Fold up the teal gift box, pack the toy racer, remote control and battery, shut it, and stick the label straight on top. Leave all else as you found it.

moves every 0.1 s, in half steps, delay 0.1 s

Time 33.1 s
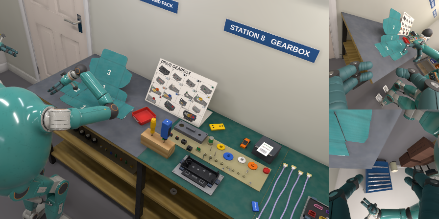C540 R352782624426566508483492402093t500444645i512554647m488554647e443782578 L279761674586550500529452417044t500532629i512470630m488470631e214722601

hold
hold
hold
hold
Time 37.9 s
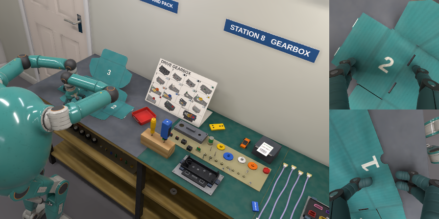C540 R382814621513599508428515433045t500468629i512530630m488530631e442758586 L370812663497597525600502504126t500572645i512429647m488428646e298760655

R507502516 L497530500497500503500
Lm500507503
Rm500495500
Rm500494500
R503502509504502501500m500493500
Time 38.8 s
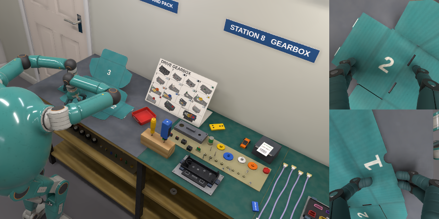C540 R383814622506598519427517433047t500468629i512530630m488535632e448759581 L370812663497597525600502504126t500572645i512429647m488428646e298760655

R508498514531478532500 L497530500
R504494518524456502500i500501501m500489497
R493492518522438482500m500488496 Lt500499501m500509503
R488490514517434475500m500488495
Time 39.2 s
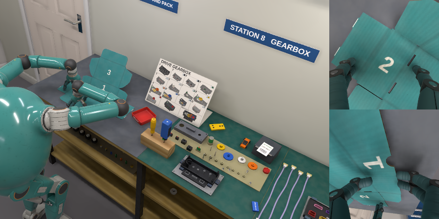C540 R382813623480591537436517425047t500468629i512531630m488534632e459764566 L370812663497597525600502504126t500573645i512429647m488428646e298760655

R493490513513452482500i500498501 Lt500498501
R498486513509472492500i500497500m500491496 Lt500498501
R500486508507480496500i500494499m500501500 Lm500509504
R498484510507478496500i500491498m500506502
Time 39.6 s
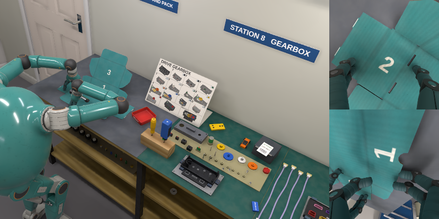C540 R380810624478590539470531410044t500468629i512537632m488523628e459760567 L370812663497597525600502504126t500573645i512429647m488428646e298760655

R491488511509464492500i500490498m500507503
R487492515509454489500i500488498m500505502 Lt500498501m500510503
R495484521500468489500i500486497
R509474530490490490500i500484496e485464525
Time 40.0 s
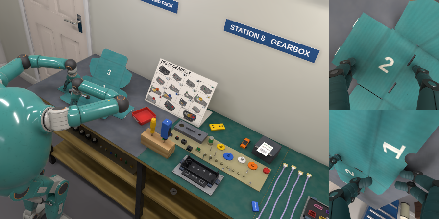C540 R378808624474589537493536407049t500468629i512539632m488529630e459758567 L370812663496597525600503504126t500572645i512429647m488429647e298760655

R525472537490514501500i500481495
R535474542493534515500i500479494 Lt500496502m500510503
R540478542494542523500i500477493
R540482545497538523500i500476492 Lt500495502
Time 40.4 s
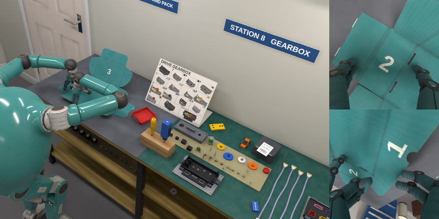C540 R383802629474591532481528406050t500468630i512540632m488530631e459753568 L370812663496597525600503505126t500574645i512429647m488429647e299760655

R539488552498530516500i500475492 Lt500494502
R544496560500520508500i500476494
R545512567506512503500i500480497 Lt500493502
R537516564511506500500i500490499 Lt500492503
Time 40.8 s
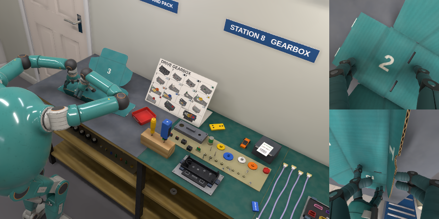C540 R389799637471589535461522410041t500468629i512523626m488530631e460753566 L370812663496597525600503505126t500574645i512429647m488429647e299760655

R533520554511504497500i500496501
R529526544510504496500i500499502 Lt500492502
R521528533i500501502 Lt500492502m500511503
R514522520i500503502
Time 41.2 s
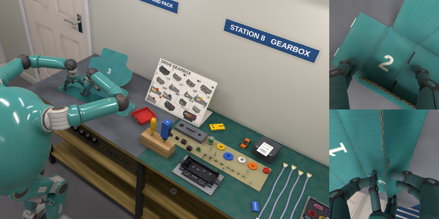C540 R395803648473587542458529414039t500468630i512520627m488530631e459757568 L370812663496597525600503505126t500574645i512429647m488428646e299760655

R503504492492498494500i500503503 Lt500491503
R494486465480498491500i500504504e496470510
R486484442475500494500i500507504e499466504 Lt500490503
R489492428473504492500i500507503 Lm500512504
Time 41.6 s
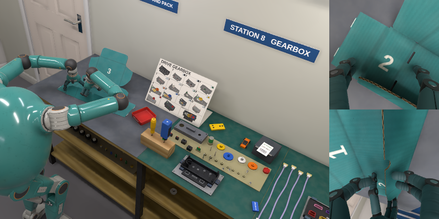C540 R395802645476590536459525412041t500468629i512523629m488530631e458754569 L370812663496597525600502505126t500573645i512429647m488428646e298760655

R500510422476506492500i500505502 Lt500490503
R507520427480508494500 Lm500513504
R506516455i500502499 Lt500490503
R502506484i500501499 Lm500514504
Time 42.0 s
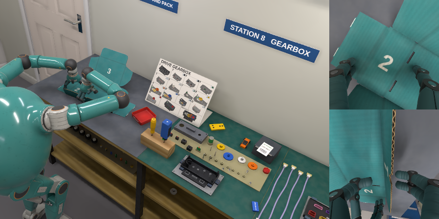C540 R394802629482596522456512411045t500468629i512530632m488530631e460751566 L371812663497597525600502505126t500573645i512429647m488428646e298760655

R500502500497500500500
Lt500489503
Lm500515505
R508500500499500499500
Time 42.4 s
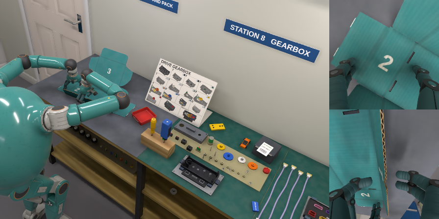C540 R395803626483596520455510411045t500468629i512531631m488530631e460751566 L371812663497597525600502505126t500573645i512429647m488428646e298760655

R547502485492504494500
R588502468483510488500
R608502460480514485500 Lt500488504m500516505
R611504460479514484500e525472445
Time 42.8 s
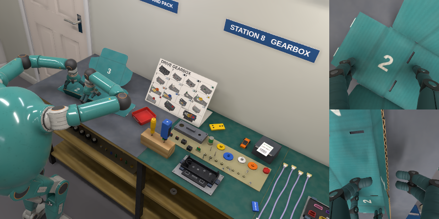C540 R407803621489599513452506413045t500468629i512531631m488530631e464748558 L371812663496597525600502505126t500573645i512429647m488428646e298760655

R608510462482514487500 Lm500517504
R605518465486516491500
R595538472494518506500 Lm500517504
R587550483503518514500 Lt500487503m500517504
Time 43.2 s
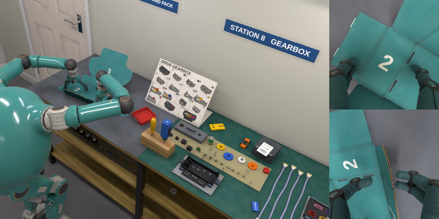C540 R430806613496600502442500418045t500468629i512531631m488530631e469746545 L371812663496597525600502505126t500573645i512429647m488428646e298760655

R566534514507514516500
R550510543505510511500 Lm500518504
R533496552500520508500 Lt500487504
R523492539493536504500 Lt500486504
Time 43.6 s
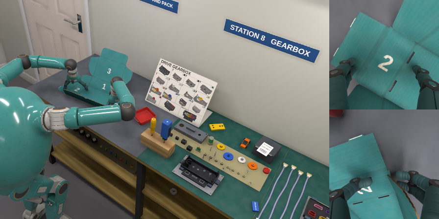C540 R442811615487599506435496424045t500468629i512531631m488531631e470748541 L371812663497597525600502505126t500573645i512429647m488428646e298760655

R516492526489552500500 Lm500519505
R510496516486562497500e492490527
R503496509485568495500
R497496506485568493500m500499499 Lt500485504m500520505
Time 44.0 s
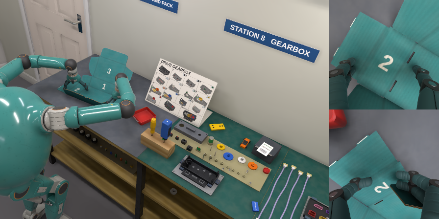C540 R445810621487599504413491451046t500468629i512531631m488531631e468748546 L371812663497597525600502505126t500573645i512429647m488428646e298760655

R493496504486568491500
R493496504486568491500
R491496503486568491500 Lm500521506
R489498505485566493500
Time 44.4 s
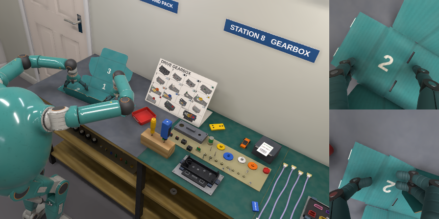C540 R445809621493600498400493500045t500468629i512531631m488530630e467747551 L371812663497597525600502505126t500573645i512429647m488428646e298760655

R471502516485552495500e482500542 Lt500484505
R451502527484536498500m500500501e475502555 Lm500522506
R436506529487522501500e471504559 Lt500484504m500522505
R432510521489512503500m500501500
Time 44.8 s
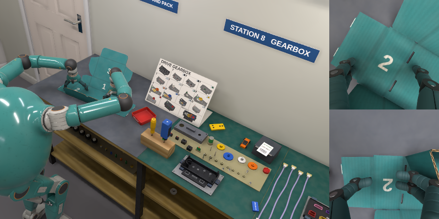C540 R439808624495599490407499538045t500468629i512531631m488530630e464747559 L371812663497597525600502505126t500572646i512429647m488428646e298760655

R431514506493506501500 Lm500523505
R435518493496502501500
R456514492i500500499
R489506497 Lm500523505
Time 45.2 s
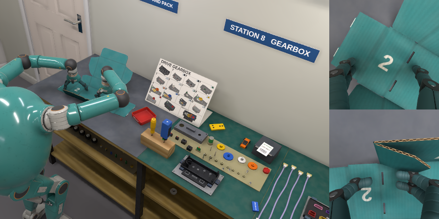C540 R424811625493599484410501544045t500468629i512530631m488531630e459749567 L371812663497597525600502505126t500572645i512429647m488428646e298760655

R531494506
R568486513 Lm500524505
R585486502503498500500
R584494480506496497500
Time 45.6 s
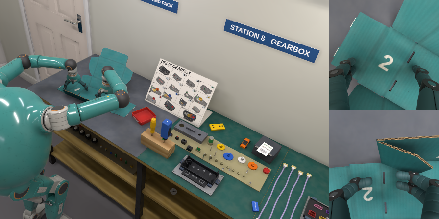C540 R429809626492598484410500544045t500468629i512530630m488531630e460749566 L370812663497597525600502505126t500572645i512429647m488428646e298760655

R581500463507492496500e532486436
R577502456509496497500i500500501e531484431 Lt500485504
R560504473506520497500e521488447 Lm500525505
R540502498503548500500
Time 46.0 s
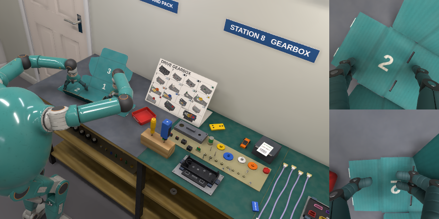C540 R448809618495599490409499542045t500468629i512530630m488531630e467746551 L371812663497597525600502505126t500572645i512429647m488428646e298760655

R529502516501564501500
R526502522501570501500
R524502524500572500500
R524502524499574501500
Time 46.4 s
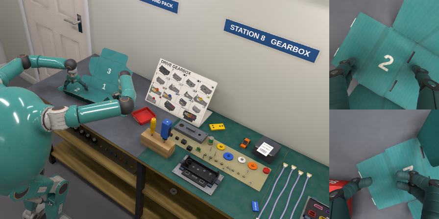C540 R454809621490599495439498579045t500468629i512530631m488531630e467747550 L370812663497597525600502505125t500572645i512429647m488429647e298760655

R525502523501572501500e500496500
R525502523501572501500e500496500
R524502524501572501500e498498507 Lt500486504m500525505
R519500526501568501500
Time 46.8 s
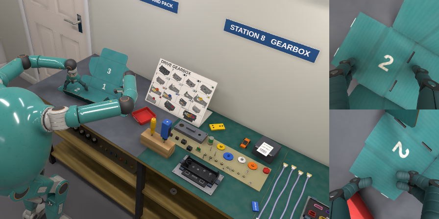C540 R459809625488599501488497599045t500468629i512530631m488531630e467747551 L370812663497597525600502505125t500572645i512429647m488429647e298760655

R512502516500542500500 Lm500525504
R504504507500516500500
hold
Lm500525505
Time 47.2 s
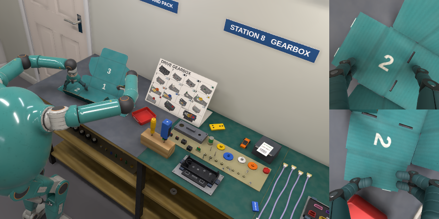C540 R461809628489599504514497599045t500468629i512530631m488531630e467747552 L370812663497597525600502505126t500572645i512429647m488429646e298760655

R504502507
R518510536501508501500
R531518570500514503500
R524522585500510503500
